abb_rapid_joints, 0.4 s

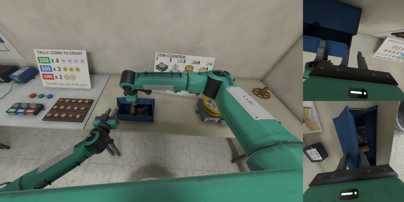R joints 81 9 -91 91 63 -88 0, 602 63 935, 30 -4 -95, -94 13 -30, 37. L joints 11 47 -48 131 -31 -58 74, 534 192 931, 97 -11 -21, 10 99 -4, 25. Torso joints 654. Base. Head -4 48. Camera 133 -4 1443, 67 -5 -74, -7 -100 0
T_ROB_R: MoveAbsJ [81.0,9.1,-90.8,90.6,63.2,-87.5,0.3], vmax, fine, tool0;
T_ROB_R: g_MoveTo 37.3;
T_ROB_L: MoveAbsJ [11.4,46.5,-48.2,131.5,-31.3,-57.9,74.2], vmax, fine, tool0;
T_ROB_L: g_MoveTo 25.3;
Set_torso [653.8];
Set_base [0.0,0.0,0.0];
Set_head [-3.9,48.0];

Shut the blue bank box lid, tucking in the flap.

T_ROB_R: MoveAbsJ [79.9,8.3,-97.9,97.9,47.5,-88.1,12.0], vmax, fine, tool0;
T_ROB_R: g_MoveTo 45.6;
T_ROB_L: MoveAbsJ [11.9,56.4,-43.2,135.7,-23.8,-56.0,76.8], vmax, fine, tool0;
T_ROB_L: g_MoveTo 30.3;
Set_torso [652.7];
Set_base [0.0,0.1,0.0];
